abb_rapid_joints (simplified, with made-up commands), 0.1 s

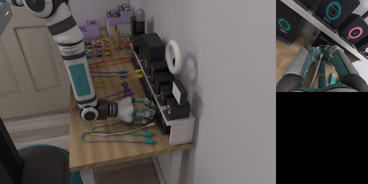R joints 29 87 89 -30 -74 110, 673 -207 55, 98 0 -21, -7 -95 -31, 5, tips 0 -10 144, 9 -2 144, 6 8 144, -7 9 145, -12 -4 144. Torso joints 820. Base. Camera 470 -896 682, 16 78 -60, 98 -22 -2
MoveAbsJ [29.4,86.7,89.2,-29.8,-74.4,110.4], v10, fine, tool0;
g_MoveTo 4.8;
Set_thumb [0.0,-10.1,144.1];
Set_index [8.8,-2.3,143.6];
Set_middle [5.7,7.7,144.0];
Set_ring [-6.5,9.4,144.9];
Set_little [-11.5,-3.9,144.4];
Set_torso [820.2];
Set_base [0.0,0.0,0.0];

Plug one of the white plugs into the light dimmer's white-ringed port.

MoveAbsJ [28.7,86.9,87.5,-29.4,-73.2,111.0], v80, fine, tool0;
g_MoveTo 34.2;
Set_thumb [0.0,17.6,120.4];
Set_index [-27.1,8.3,106.9];
Set_middle [-17.2,-23.3,106.1];
Set_ring [17.3,-23.6,104.9];
Set_little [26.4,8.9,106.5];
Set_base [0.1,0.0,0.0];
